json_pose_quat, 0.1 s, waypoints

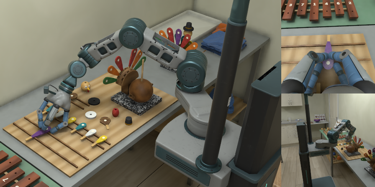R 585 342 42, 2 67 -74, 69 -55 -48, 24, tips 0 -9 158, 13 0 158, 0 34 157, -35 0 157. Base. Camera -515 1151 1114, 51 -66 -56, -76 -64 6
{"arm": {"position": [0.585, 0.342, 0.042], "rotation": [0.330, -0.868, -0.344, -0.141], "gripper": 0.024, "thumb": [0.000, -0.009, 0.158], "index": [0.013, 0.000, 0.158], "middle": [0.000, 0.034, 0.157], "ring": [-0.035, 0.000, 0.157]}, "base": [0.000, 0.000, 0.000]}

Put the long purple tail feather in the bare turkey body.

{"arm": {"position": [0.585, 0.342, 0.041], "rotation": [0.327, -0.867, -0.348, -0.140], "gripper": 0.009, "thumb": [0.000, -0.003, 0.156], "index": [0.007, 0.000, 0.156], "middle": [0.000, 0.031, 0.156], "ring": [-0.032, 0.000, 0.156]}}
